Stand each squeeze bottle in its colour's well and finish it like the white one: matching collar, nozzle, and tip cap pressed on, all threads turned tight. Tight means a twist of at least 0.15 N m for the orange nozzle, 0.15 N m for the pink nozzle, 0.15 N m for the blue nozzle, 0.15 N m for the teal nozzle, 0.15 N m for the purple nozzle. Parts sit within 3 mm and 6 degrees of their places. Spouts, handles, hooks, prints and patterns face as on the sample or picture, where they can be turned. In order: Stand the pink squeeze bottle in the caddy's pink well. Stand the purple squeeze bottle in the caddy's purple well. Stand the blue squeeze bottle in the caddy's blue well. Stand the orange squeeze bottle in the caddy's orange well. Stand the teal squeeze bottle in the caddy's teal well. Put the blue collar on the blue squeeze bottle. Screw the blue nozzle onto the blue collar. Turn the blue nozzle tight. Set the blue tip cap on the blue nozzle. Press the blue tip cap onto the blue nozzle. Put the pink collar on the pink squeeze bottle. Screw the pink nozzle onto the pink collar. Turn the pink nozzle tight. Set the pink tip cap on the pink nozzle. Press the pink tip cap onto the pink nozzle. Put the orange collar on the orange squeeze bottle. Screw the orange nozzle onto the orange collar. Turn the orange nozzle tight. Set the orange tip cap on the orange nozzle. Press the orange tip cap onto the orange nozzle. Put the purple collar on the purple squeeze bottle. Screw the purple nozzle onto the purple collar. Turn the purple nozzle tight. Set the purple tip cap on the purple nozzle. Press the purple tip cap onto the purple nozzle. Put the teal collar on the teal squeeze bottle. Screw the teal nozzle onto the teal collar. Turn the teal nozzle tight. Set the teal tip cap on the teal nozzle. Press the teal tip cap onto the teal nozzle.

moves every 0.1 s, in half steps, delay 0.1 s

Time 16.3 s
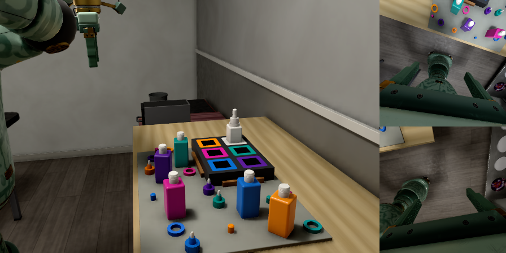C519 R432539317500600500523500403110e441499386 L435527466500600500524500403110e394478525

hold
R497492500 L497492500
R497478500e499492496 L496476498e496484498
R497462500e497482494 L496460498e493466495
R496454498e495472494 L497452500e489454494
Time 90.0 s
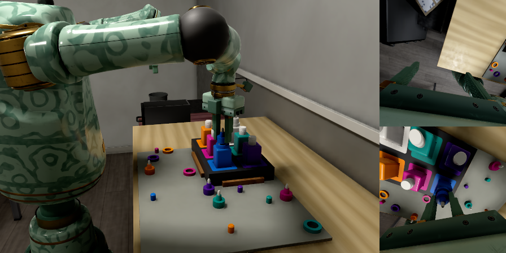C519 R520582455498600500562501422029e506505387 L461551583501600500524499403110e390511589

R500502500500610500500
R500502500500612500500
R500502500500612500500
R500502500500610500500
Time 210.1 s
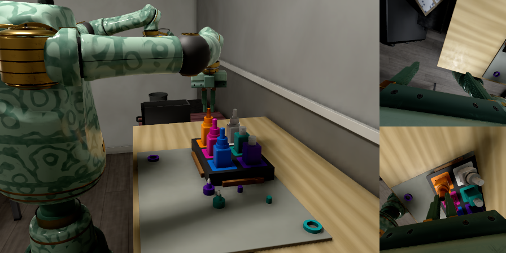C519 R513573497498600501600502500013e500517425 L461551583501600499524499403110e390511589

R500512500
R499506499500500500512
R499502499
hold
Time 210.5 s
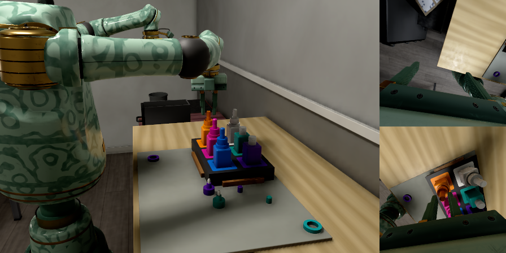C519 R513576497498600501600502500025e500519425 L461551583501600499524499403110e390511589

hold
R497496500500498500500
R487478498501488499500
R473462494501478499529
R443474487500474500500
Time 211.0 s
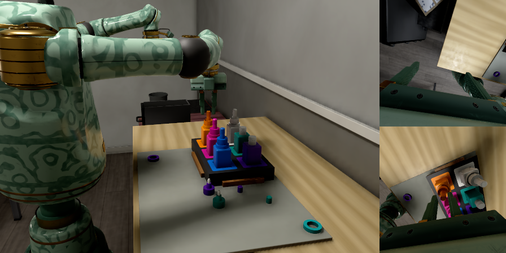C519 R512574497498600501600502504025e500518424 L461551583501600499524499403110e390511589

R415500480500472500500
R406534479500472500500
R416558481499472501500
R420572483499472501500
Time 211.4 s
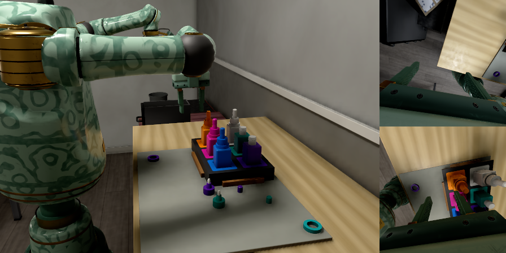C519 R496573493498600502597501524054e502518419 L461551583501600499524499403110e390511589

R422574481500474500500
R422574481500474500500e490562498
R425572482499472501500e486564502
R432564483499472501500
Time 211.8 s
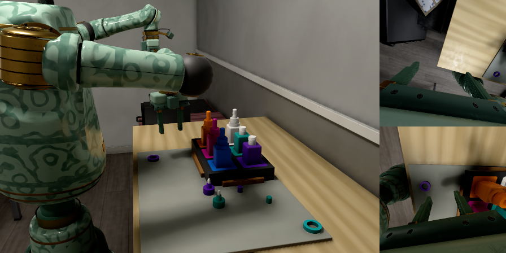C519 R479589489498600501590501543054e501530418 L461551583501600499524499403110e390511589

R443554487500474500500
R461542492500476500500
R478532496501482501500
R490518498501490501500
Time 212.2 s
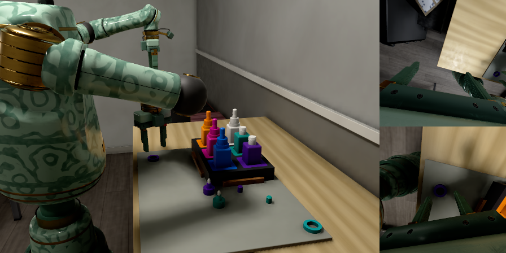C519 R467601486498600501580501560054e498540419 L461551583501600499524499403110e391511589

hold
hold
hold
R500514497
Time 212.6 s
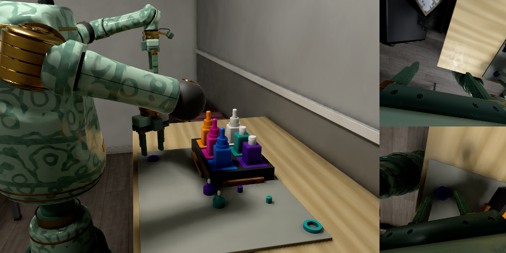C519 R465603486497600501577501564054e497542419 L461551583501600500524499403110e390511589

R502528496497502500500
R500528497
R500518500500500500500
R500510500
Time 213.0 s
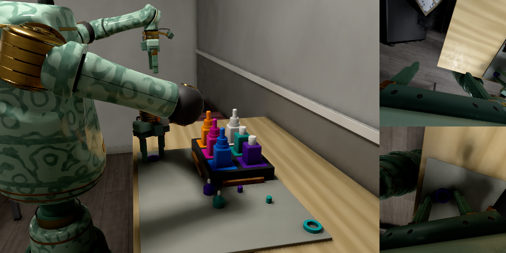C519 R466608485497600500577502563054e496544419 L461551583501600499524499403110e390511589

hold
hold
R499500499500500500468
hold
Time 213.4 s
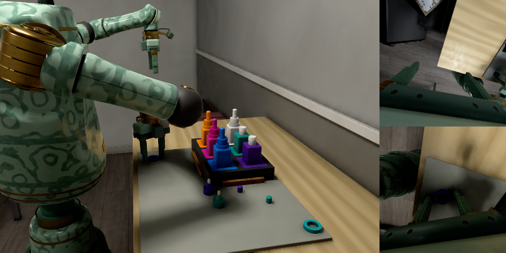C519 R466609485497600500577502563054e496545419 L461551583501600499524499403110e390511589

hold
hold
R500494500
R506474497500494500500
R517452492500488500500
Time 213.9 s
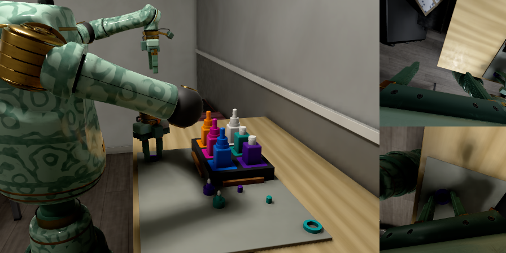C519 R466609485497600500577502563037e496545419 L461551583501600499524499403110e390511589

R542436484500480500500
R564430475500474500500e525460462
R574428472500470500500
R577428472500470500500
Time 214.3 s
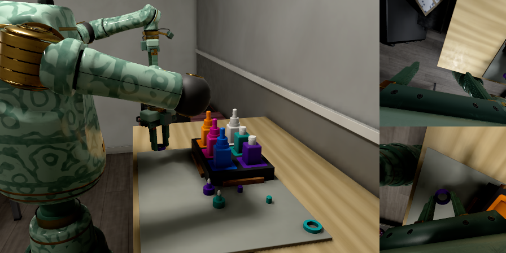C519 R474596482497600501568501574037e501537413 L461551583501600499524499403110e390511589

R575428473500470500500
R575430473500470500500
R575430473500470500500
R577432472500470500500
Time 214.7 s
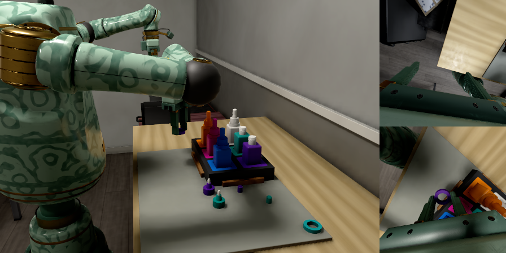C519 R491581477497600501549500587037e505528404 L461551583501600499524499403110e390511589

R585444469499470499500
R591460467499470499500e503494476
R595480466500470500500
R598496463501470499500
